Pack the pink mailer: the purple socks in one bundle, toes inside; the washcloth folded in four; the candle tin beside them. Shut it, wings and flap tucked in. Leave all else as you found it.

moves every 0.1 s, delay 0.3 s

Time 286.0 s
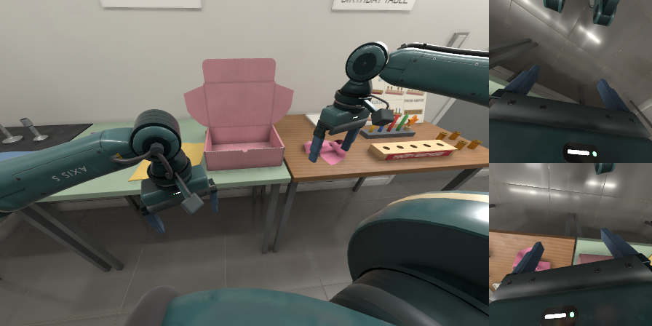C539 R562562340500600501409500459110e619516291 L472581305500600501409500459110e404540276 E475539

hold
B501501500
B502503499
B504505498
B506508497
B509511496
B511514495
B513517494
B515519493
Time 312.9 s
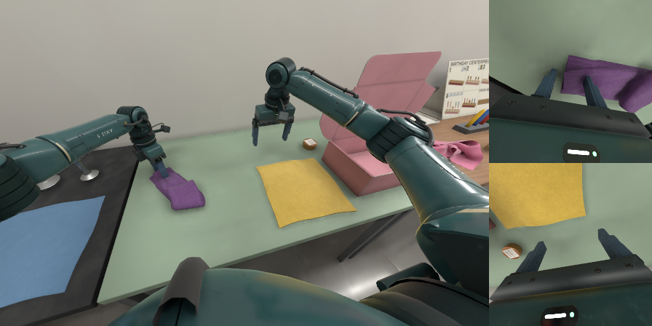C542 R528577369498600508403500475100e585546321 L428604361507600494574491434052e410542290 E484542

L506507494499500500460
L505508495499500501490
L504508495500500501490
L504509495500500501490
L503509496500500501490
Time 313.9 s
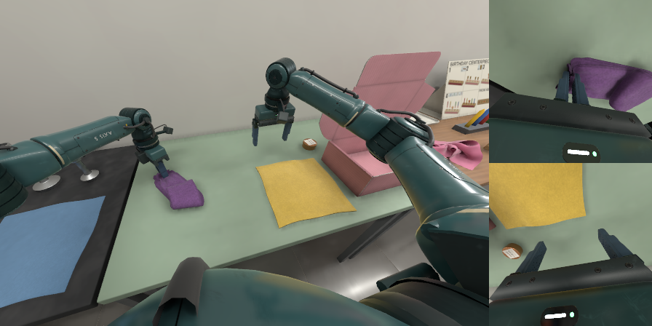C542 R528577369498600508403500475100e585546321 L432604358506600495575492434006e407541289 E484542

L520469483507500509500
L524476480507500509490
L528484477507500509500
L529491476507500509500
L530498475508500509500
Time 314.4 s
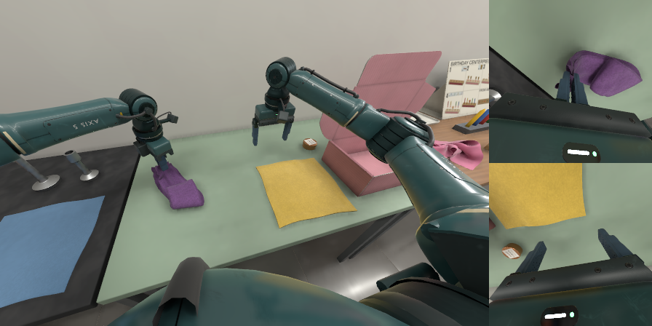C542 R528577369498600508403500475100e585546321 L439587350490599509574513434005e401530284 E484542

L530504475508500509500
L529510476508500510500
L526515478509500511500
L520519483509500511500
L513520489508500510521
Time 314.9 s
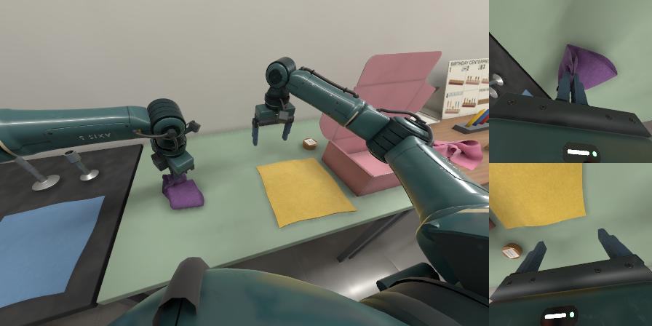C542 R528577369498600508403500475100e585546321 L455586337474594523570535438005e404523285 E484542

L507513495505500506500
hold
hold
L500498499500500500519
L506484492
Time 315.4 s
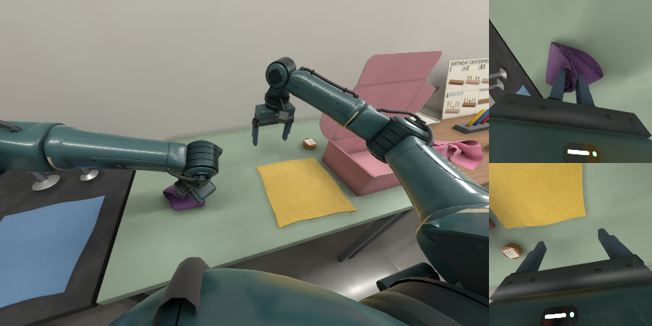C542 R528577369498600508403500475100e585546321 L462593330460585535564553444025e414525291 E484542

R497500498500500500510 L509470484500499499500
R481502489500496500500e491496504 L495471479499493496500
R464504480499491499500e484494506 L474482477498486492500
R454505475499488499500e476496508 L459490477497482490500
R453505474499488499500e471499508 L454493477497481489500
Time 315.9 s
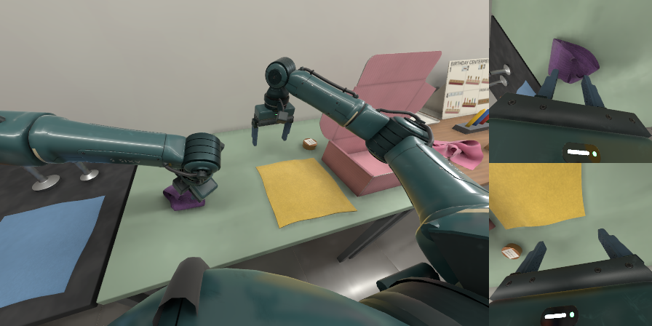C542 R526577369498600508403500474104e584546321 L464585326461585535565552445045e415521291 E484542

R454506474498489499500 L454493477497481489500
R454505474498489499500 L453493476497481489500
R454506474498489499500e467493505 L453493476497481489500e459503450
R455506475499488499500e465489504 L453493477497481490500
R455505475499488500500 L454493477497482490500
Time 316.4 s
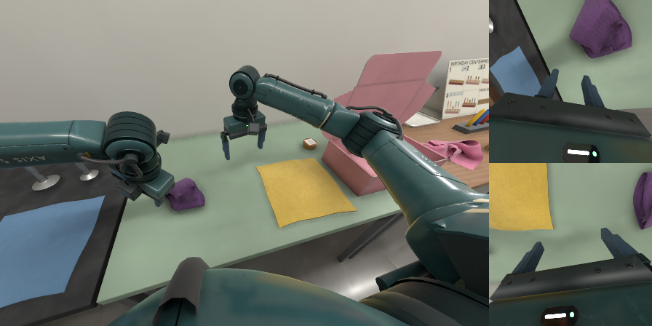C542 R502580356499600505411501455110e572544325 L442580314470593519588535468045e393520276 E484542

R454505474498489500500 L454493477498482490500
R454505474498489500500 L453493477498481489500
R454506474499489499500 L453493478497481489500
R454506475499488499500 L454493478497481490500e490508451
R457505477499489500500 L458493480497483491500
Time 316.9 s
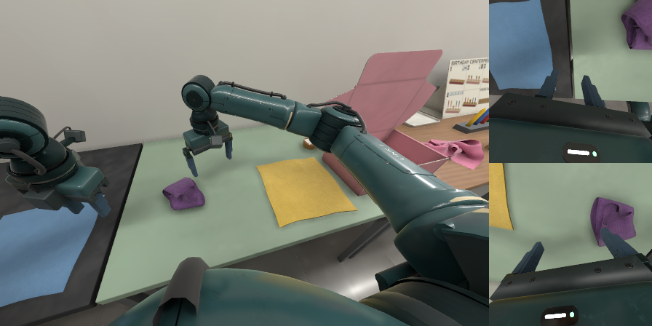C542 R478582343499600502422501437110e552542327 L417576302485599507599515499045e373524248 E484542

R474503485499493500500 L473495487498489494500
R491502494
hold
L501500501
R500501500500502501500
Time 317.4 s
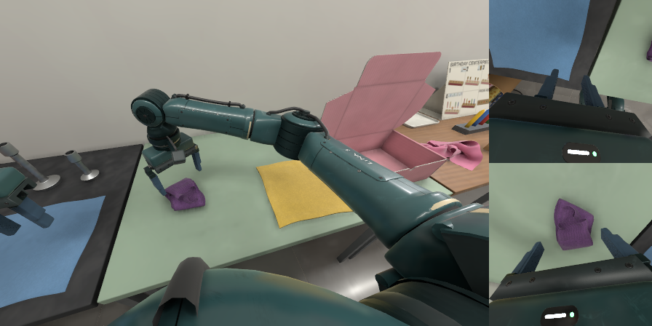C542 R459585333501600500434500425110e532543323 L397573293501600500597499526045e368529225 E484542

R498512500501508501500
R497523499501514500500
R495529498500517500500
R496529499500516501500
R498531500501510501500
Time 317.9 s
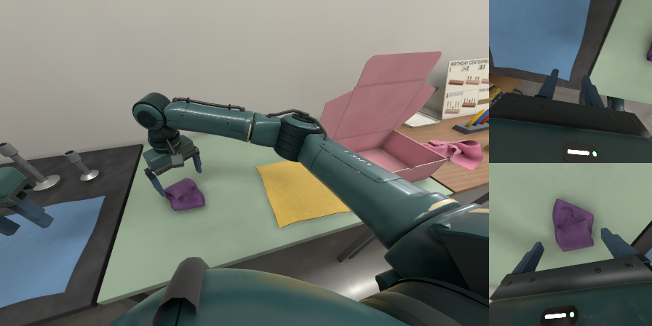C542 R458589333500600500428500430110e532544323 L397573294500600500597500525045e368529225 E484542

R500530500
R500520500500501500500
hold
R500500500
R500499500500500500460
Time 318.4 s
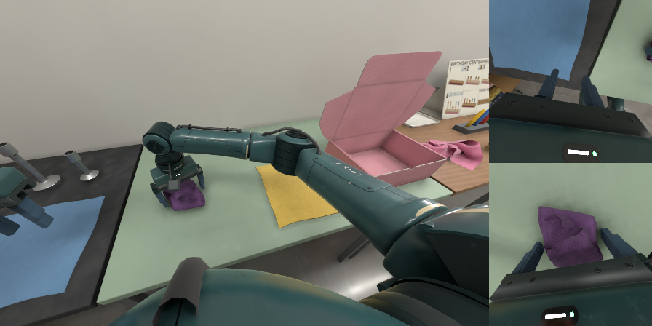C542 R457604332500600501417500445110e531552321 L398573294500600500597500525045e368529225 E484542

R500500500500500500460
R500500500500500500460
R500500500500500500460
R500500500500500500490
R500500500500500500490
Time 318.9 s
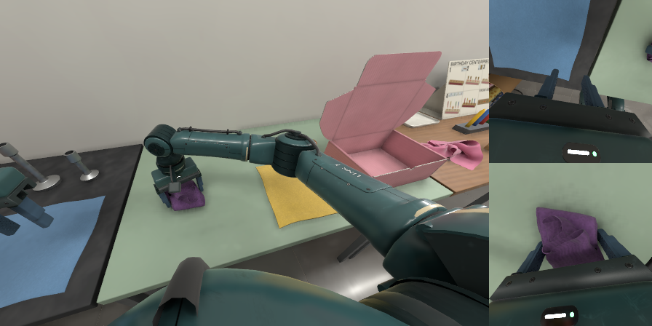C542 R457605332500600500416500445092e531553321 L398573294500600500597500525045e368529225 E484542

R500500500500500500490
R500500500500500500490
R500500500500500500490
R500500500500500500490
R500500500500500500490
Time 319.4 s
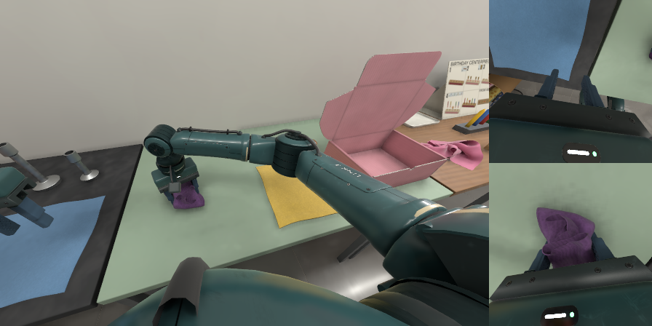C542 R457605333500600500416500445065e531553321 L398573294500600500597500525045e368529225 E484542

R500500500500500500490
R500500500500500500490
R500500500500500500490
R500500500500500500490e500496501
R500500500500500500490
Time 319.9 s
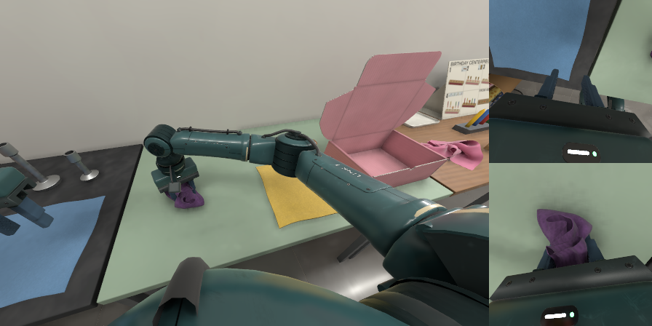C542 R457605332500600500416500445041e531553321 L398573294500600500597500525045e368529225 E484542

R500501500500500500490
R500501500500500500490
R500501500500500500490
hold
hold
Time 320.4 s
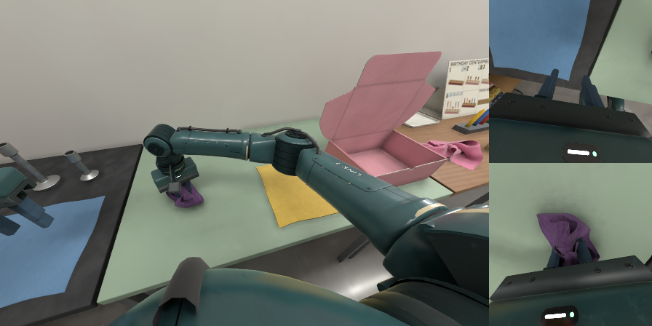C542 R456605332500600500416500445021e531552321 L398573294500600500597500525045e368529225 E484542

hold
R501501500500500500493
hold
R500492500
R500474500
R503461501
R509458502
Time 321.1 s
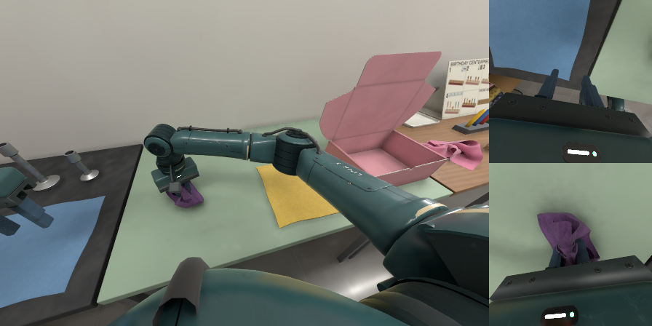C542 R457604332499600501416500445017e531552321 L398573294500600500597500525045e368529225 E484542

R517464504
R526470506
R534474507e531485510
R538476508e536478509 Le500499499
R539476508e537478507
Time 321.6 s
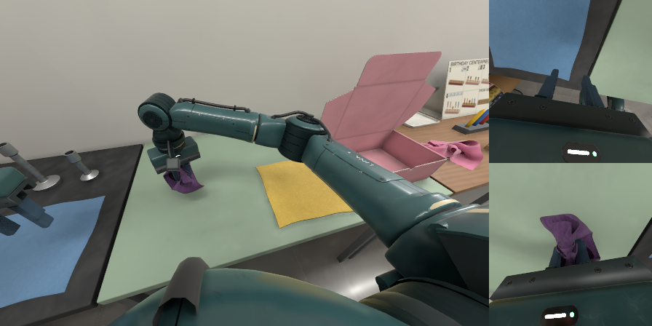C542 R462586334499600501416500445017e534545324 L398573294500600500597500525045e368529225 E484542

R539476508e536474504
R530483506499500499500e528480501
R514491504
R503499501
hold
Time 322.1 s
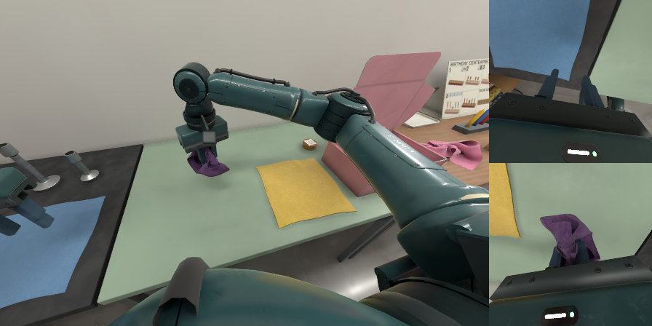C542 R482573337499600501416500445017e553535327 L398574294500600500597500525045e368529225 E484542

hold
hold
R500500500
R508500501500498500500
R529499503500494500500
R547499504500491500500
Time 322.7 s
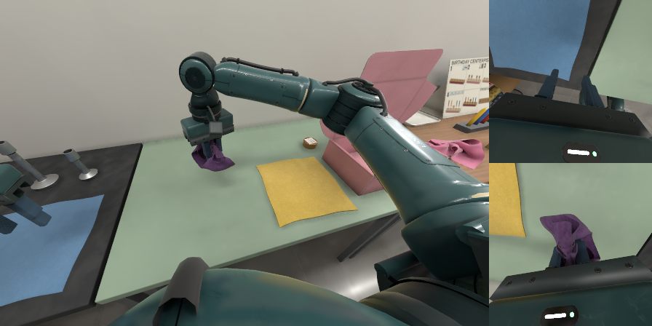C542 R484570337500600500417500445017e556531327 L398572294500600500597500525045e368529225 E484542

R554498505500489500500
R554498505499488500500
R554499505499488499500
R554499505500489499500e548500483
R554499505500489499500
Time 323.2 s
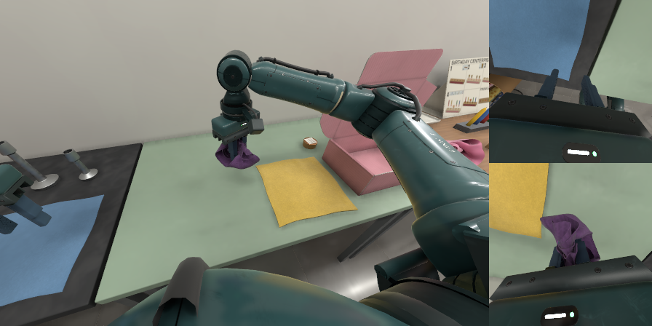C542 R503570339499600501425500434016e572532325 L398572294500600500597500525045e368529225 E484542

R554498505499488500500
R554499505499488500500
R554499505500488499500
R554499505500489499500
R553498505500489500500
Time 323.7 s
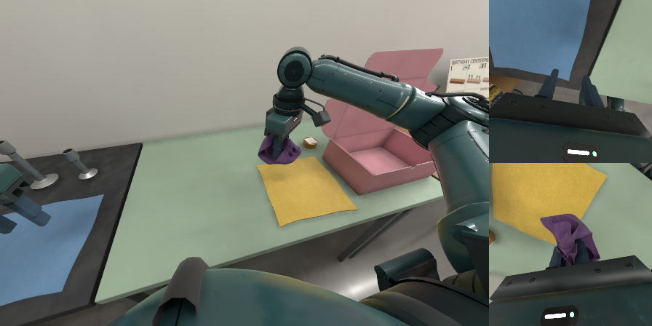C542 R532569341499600500440499420016e597533315 L398572294500600500597500525045e368529225 E484542

R554499505500488500500
R554499505500488499500
R554499505500488499500
R554499505500488500500
R554499506500488500500
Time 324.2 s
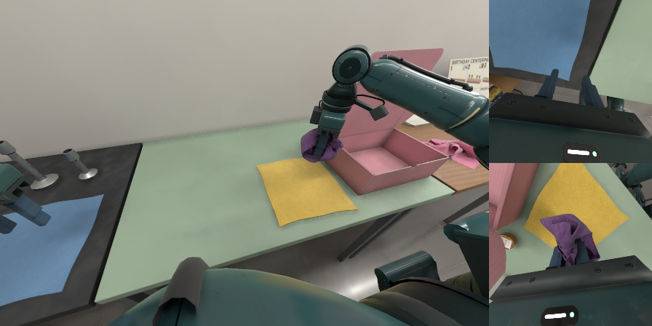C542 R560568343499600500458500409016e616535299 L398572294500600500597500525045e368529225 E484542

R553499507500489499500
R553500509500490499500
R553501510500492500500
R553502512500493500504
R552502513500494499500
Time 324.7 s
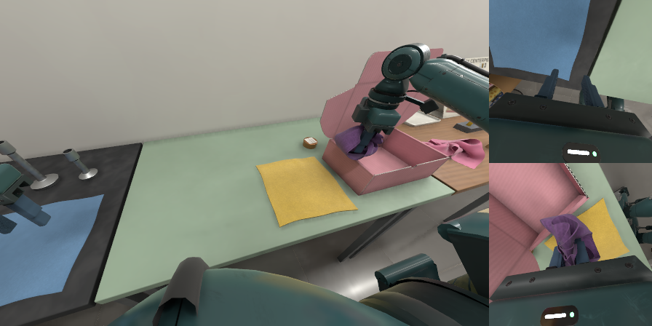C542 R589568345499600500477500403015e625535284 L398572294500600500597500525045e368529225 E484542

R551502514500494499500
R552502514500494499500
R552503514500494499500e496498506
R550505514501494499500e495497509
R545510513501493499500e494499511
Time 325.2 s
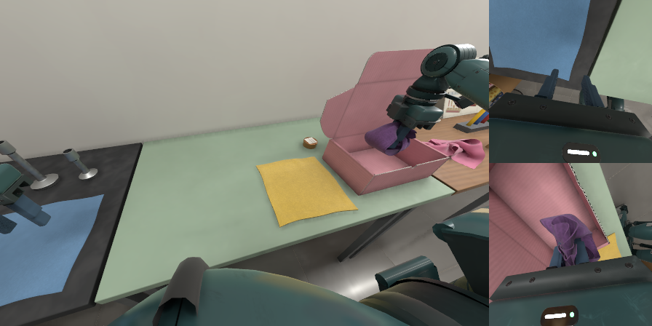C542 R617569351499600499489499401015e627535280 L398572294500600500597500525045e368529225 E484542

R537518511500494499500e494502510
R525530508e498504506
R516540505e500506501
R508547503e501507499
R503547502
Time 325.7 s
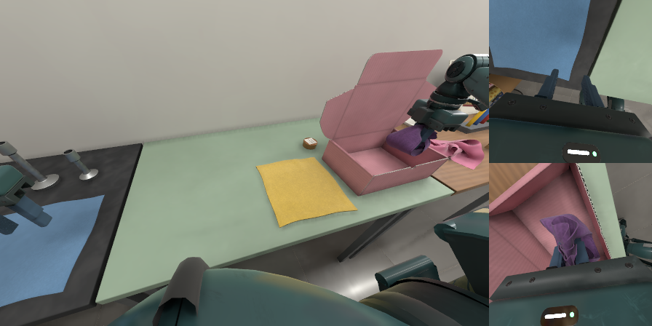C542 R640576356499600499498499400015e625536285 L398572294500600500597500525045e368529225 E484542

R501541501
R500530500501500500540
R500515500501500500540
R500504500500499500540
R500500500500499500534
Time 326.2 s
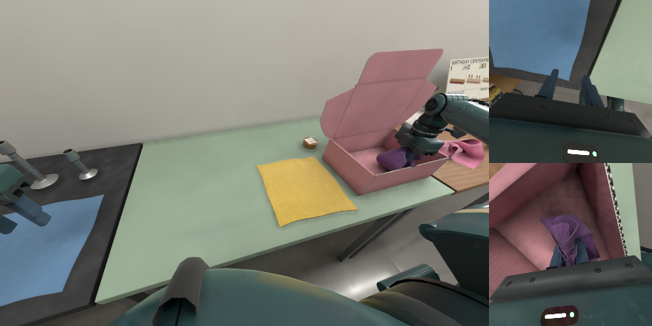C542 R644598357500600499498499400015e625539285 L398572294500600500597500525045e368529225 E484542

hold
hold
hold
hold
hold
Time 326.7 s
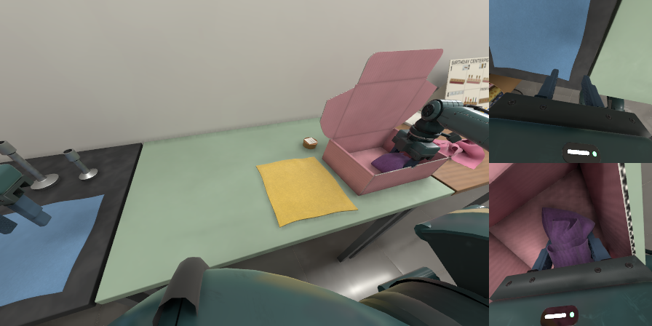C542 R644600357500600500499500400063e625540285 L398572294500600500597500525045e368529225 E484542

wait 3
R499477500
R499455500
R497444500
R492448499500501500468
R483457498500503500500
R474467495500505500500
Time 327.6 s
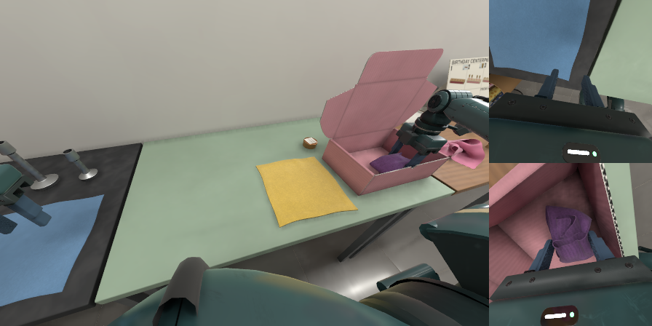C542 R644591357500600500499500400066e625538285 L398572294500600500597500525045e368529225 E484542

R463481493500509500500
R453492492500513500500
R447499491501514501500
R446501490501514501500
R446501490501514501500
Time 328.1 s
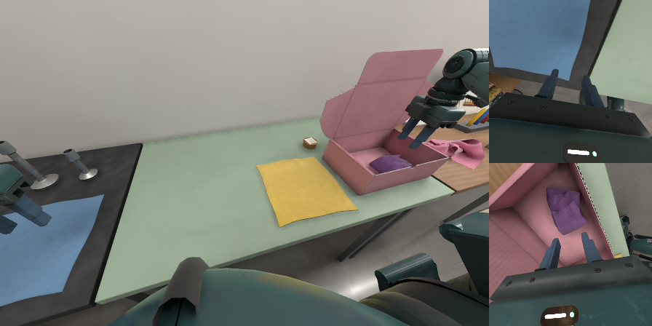C542 R633571356500600501491501400036e626535283 L398572294500600500597500525045e368529225 E484542

R445500491501514501500
R444501490501514501500
R444501490500514501500e494498512
R445501490500514501500e492497515 Le501497499
R445501491501514500500
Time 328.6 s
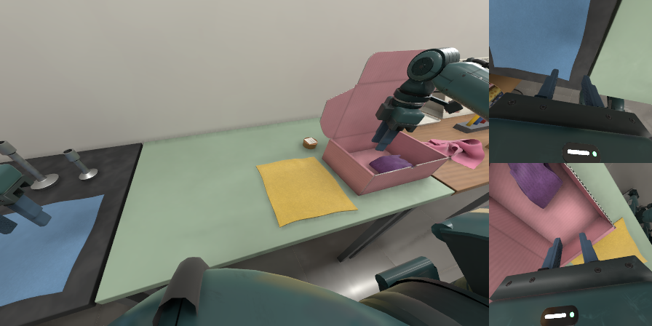C542 R605570351500600503466503406034e627536281 L398572294500600500597500525045e368529225 E484542

R446501492501514500500
R445502492500514501500
R446505493500513501500
R446506495501512500500
R446508498501511500500
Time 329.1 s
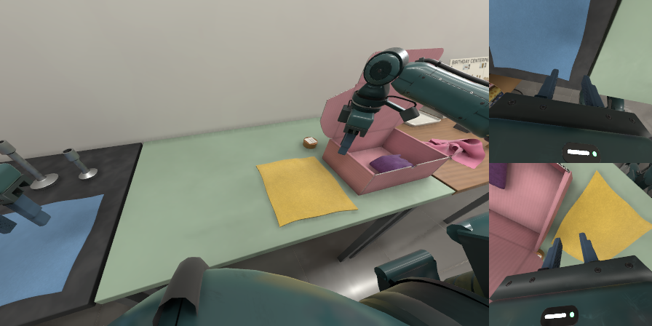C542 R576570347502600505443505418034e622535290 L398571294500600500597500525045e368528225 E484542

R446510499501510501500 L503501500500500500489
R447511500501510501500 L521505502501500500500
R447511500501511501500e463502528 L540510505502501499500
R447511500501511500500e460500527 L550512506503502499500e502500525
R446510500501510500500e457501524 L551513506503501499500e503499528
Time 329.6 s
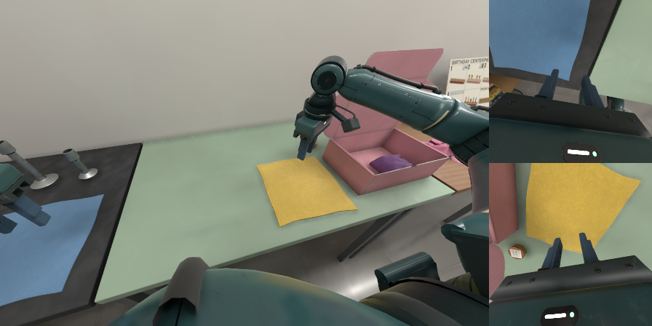C542 R547574345502600505427505432034e609536306 L398572294500600500597500525040e368528225 E484542

R446510499501510501500e454502522 L551513505503501499500
R446510499501510501500 L551512506503501499500
R447511499501510500500 L551512506502501499500
R447511500501510500500 L550512506502501499500
R447511500501511500500 L550513506503501499500e519495544
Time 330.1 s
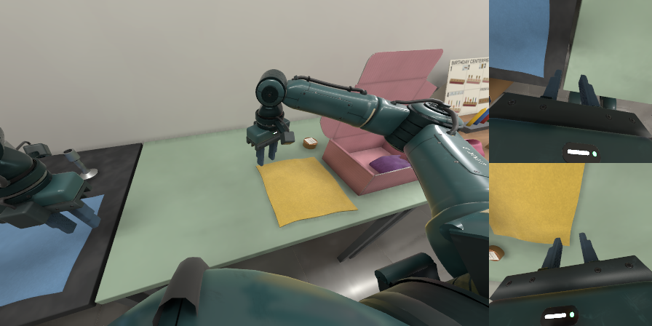C542 R519579346503600506415506447034e587537321 L422578296501600504597498524034e370526239 E484542

R447510499502511501500 L551512506503502498500e523495544
R446510499502510501500 L551512506503502498500
R446511500501510501500 L550513506503501499500
R447511500501510500500 L550512506503501499500
R451510500501509500500 L547511505503501499500
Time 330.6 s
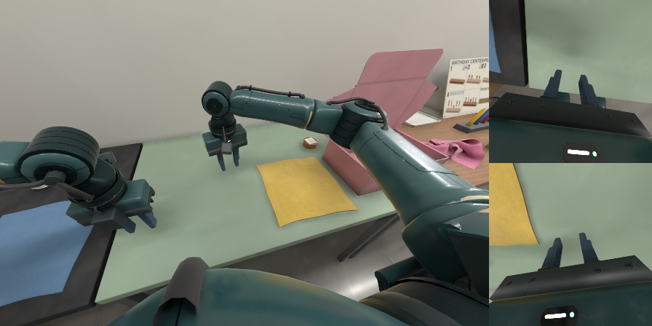C542 R490585346505600506407507465034e560539327 L449585298502600509598496521034e380524262 E484542

R469506500501506501500 L530507503
R489502501 L511503501
R499500501
hold
hold
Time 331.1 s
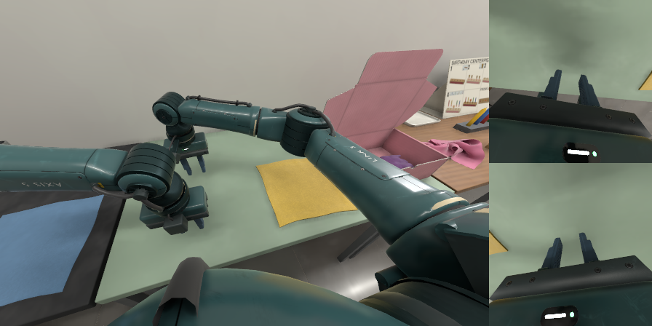C542 R465590347506600506402507481034e534541324 L473591300503599513598494519034e397526281 E484542

hold
B500499500
B500495500
B500490500
B499485500
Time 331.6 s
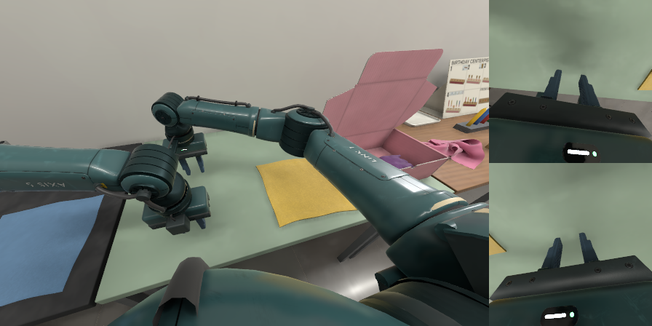C542 R465590347505600507402506481034e534541324 L473591300504599513598494519034e397526281 E484542

B499480500
B499476500
B499472500
B499469500
B499466500
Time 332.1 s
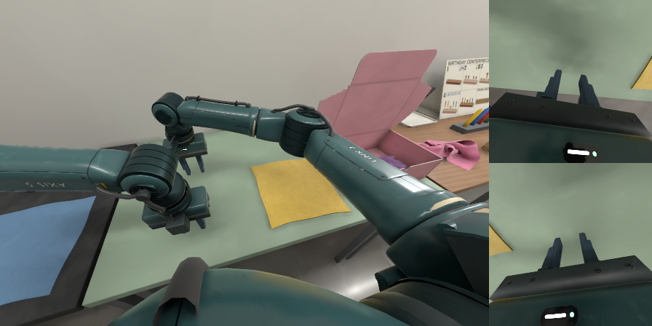C542 R465590347505600507402506481034e533541324 L473591300504599513598494519034e396526281 E484542

B499464500
B499463500
B499462500
B499462500
B499463500
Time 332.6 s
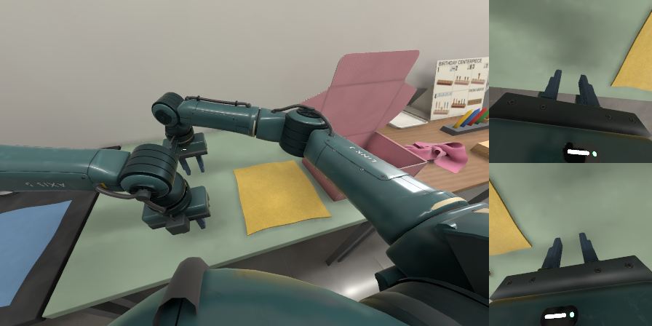C542 R465590347505600507402506481034e533541324 L473591300504599513598494519034e395526281 E484542

B499465500
R500500500 B499467500
B499470500
B499473500
B499477500
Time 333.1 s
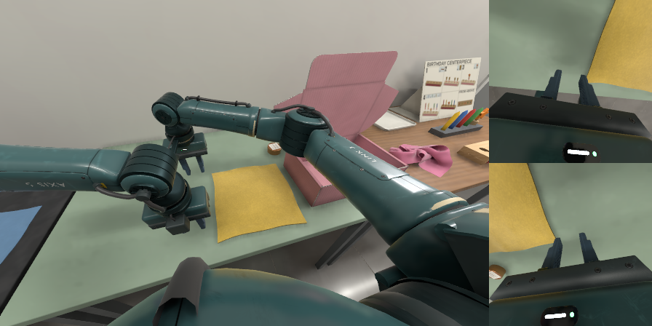C542 R465590347505600507402506481034e533541324 L473591300504599513598494519034e396526281 E484542

B499482500
B500487500
B500492500
hold
hold
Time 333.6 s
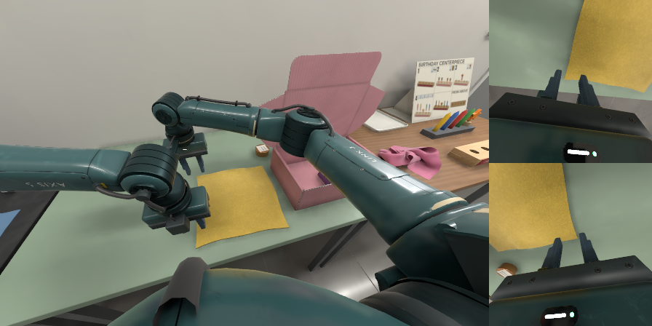C542 R465590347505600507402506481034e534541324 L473591300503599513598494519034e396526281 E484542

hold
hold
hold
R499519500 L501519500
R499536499 L501536501
R499538499 L501536501
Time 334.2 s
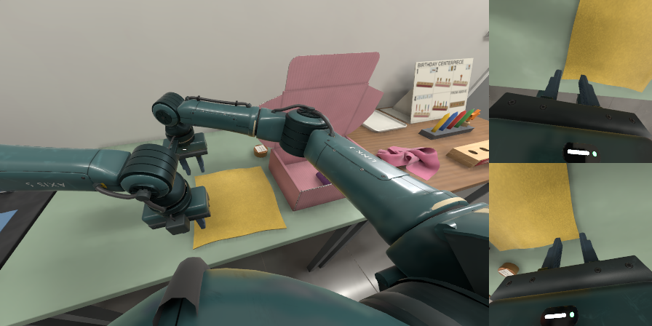C542 R465590347505600507402506481034e535541324 L473591300504599513598494519034e397526281 E484542

R499525500 L500524500
R499512500 L500512499
R500504500500500500466 L500505500500500500466
R502505500 L502505500
R505505501499500499500 L504505500
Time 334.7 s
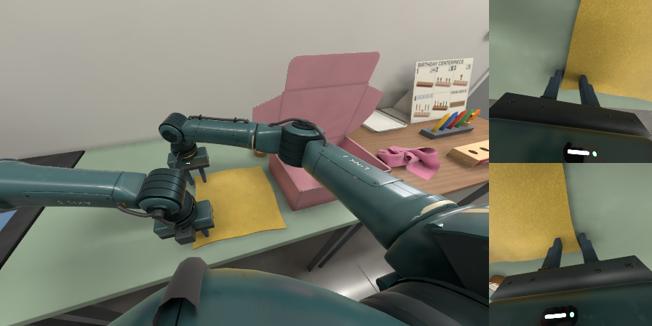C542 R465603347505600507402506481034e534548323 L473604301504599513598494519034e398534283 E484542

R506504502 L504505501
R504504501 L503505501
R504505501 L502505500
R505505501 L503505501
hold
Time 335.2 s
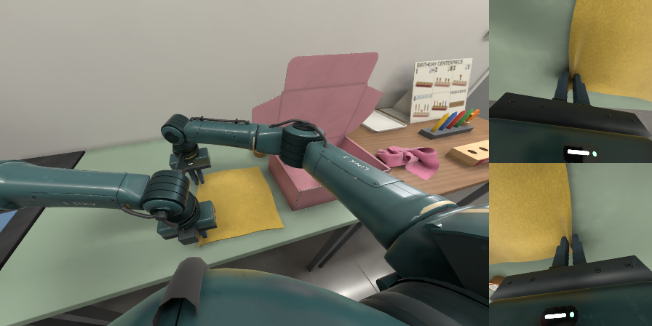C542 R466603347506600506402507481006e534549324 L475604301504599514598493519007e399534284 E484542

R501502501 L499503500
R490490499 L488491497
R478476496 L477477495
R471470493 L471471493e473480475
R471474493 L471474492e474482473
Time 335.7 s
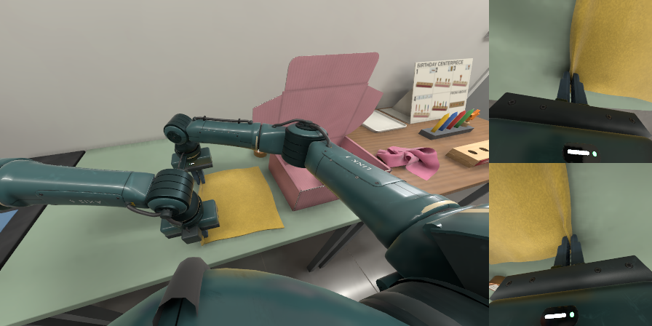C542 R467603347505600506402507481004e536549324 L476603302504599514598494519004e401534285 E484542

R472479494 L472479494e477487473
R471480494 L472481494
R471480494501500500500 L472481493
R473482494 L474482494
R484489496 L483489496
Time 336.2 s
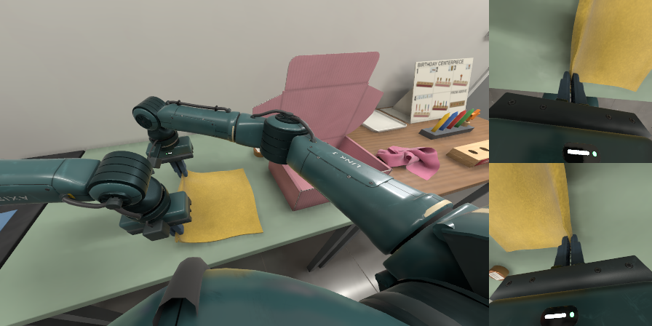C542 R454591345506600506402507481004e522541319 L462591299504599514598494519004e388527272 E484542

R494496499
hold
hold
hold
hold
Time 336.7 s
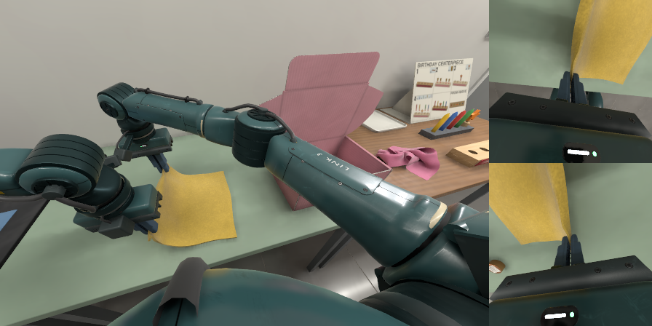C542 R443584342506600507402507481004e510536312 L452584296504599513598494519004e380524261 E484542

R517493505499500503500e526498519 L517493505499500503500
R533487509498500506500e550499533 L533486509498500506500
R543490513498500507500e558501532 L543489511498500507500
R542498511498500507500 L541498510499500506500
R538507509498499506500 L538507510499500505500
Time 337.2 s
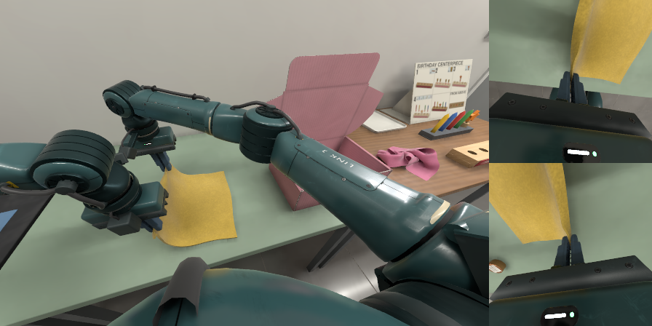C542 R448582344503600507402505481004e514537315 L457583298501599513598496519004e383524265 E484542

R536514510498499505500 L536513510499500505500
R532521509498500505500 L532520509499500505500
R528524507498500505500 L528524507499500505500
R523526506499500504500 L522526505499500504500e531509517
R518526505499500503500 L517526504500500503500
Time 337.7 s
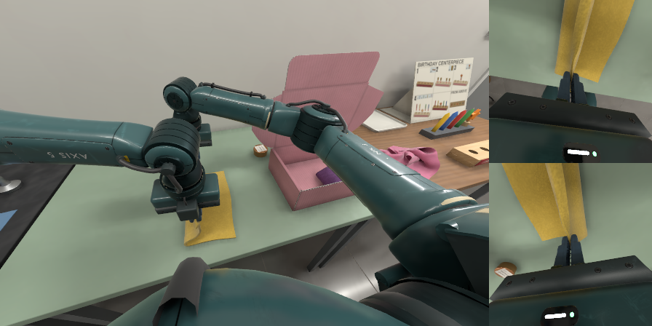C542 R468584349492600504402493480004e541540326 L477584302490599510598508519004e406519286 E484542

R512526503499500502500 L512525503500500502500
R508524502500500502521 L509523502500500501521
R505515501500500501500 L505514501
L502505500
R500500500
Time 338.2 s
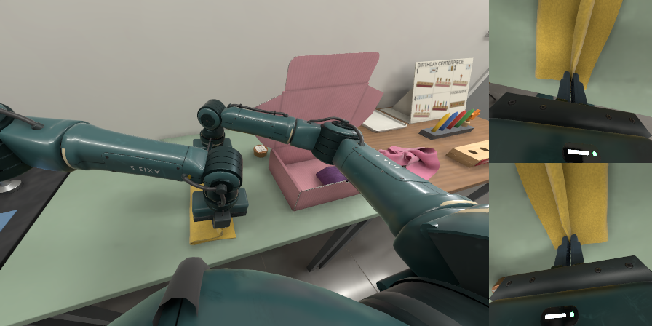C542 R478598351486599502403487480004e556550326 L487598305484598509597514520004e422524294 E484542

hold
hold
hold
hold
R501497500 L500497500
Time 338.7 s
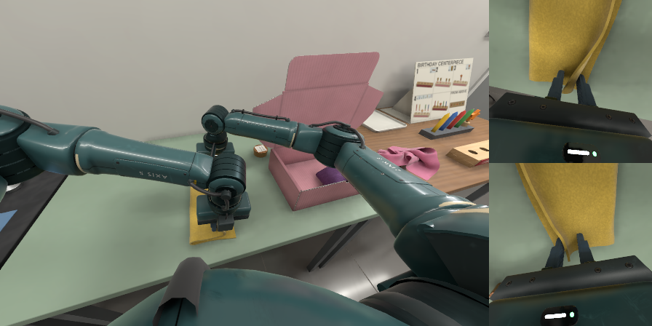C542 R479600351485599502403486480025e557552326 L488600305484598509597514520025e424527295 E484542

R505482500500499500500 L503482501
R509468498500497500500 L503468501
R507472487502489499500 L487469498500500501500
R501485475503480497500e502488502 L467479493
R497493469503475496500 L454486489
R496495467503474496500 L451488488
R496496466503475497500 L451489488
